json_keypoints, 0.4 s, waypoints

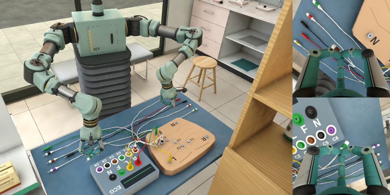R 639 -200 111, 23 -12 -97, -64 -77 -6, 2, tips 0 -11 132, 6 3 130, -7 6 132. L 442 298 102, 0 26 -97, 100 -6 -2, 1, tips 0 8 132, 7 -4 129, -7 -7 133. Base. Camera 1313 -240 929, -73 32 -61, 37 93 4
{"right": {"points": [611.7, -185.8, 226.8, 646.5, -191.9, 111.6, 632.5, -208.8, 110.4], "thumb": [0.0, -10.8, 132.0], "index": [6.3, 2.9, 129.8], "middle": [-7.4, 5.6, 132.1]}, "left": {"points": [442.2, 266.9, 217.6, 452.9, 297.8, 101.7, 431.6, 299.0, 102.0], "thumb": [0.0, 8.3, 132.3], "index": [6.6, -3.8, 129.1], "middle": [-7.5, -6.7, 132.9]}, "base": [0.0, 0.0, 0.000]}

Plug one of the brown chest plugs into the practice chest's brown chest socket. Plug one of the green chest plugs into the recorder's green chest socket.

{"right": {"points": [622.8, -173.0, 242.6, 654.9, -162.8, 127.0, 638.2, -174.1, 123.2], "thumb": [0.0, -8.6, 130.6], "index": [5.0, 3.2, 128.7], "middle": [-3.9, 2.6, 129.4]}, "left": {"points": [481.2, 257.4, 231.2, 504.6, 268.6, 113.6, 485.0, 265.6, 111.2], "thumb": [0.0, 2.5, 128.2], "index": [4.5, -2.1, 127.9], "middle": [-0.9, -0.6, 127.3]}, "base": [0.0, -0.1, 0.000]}
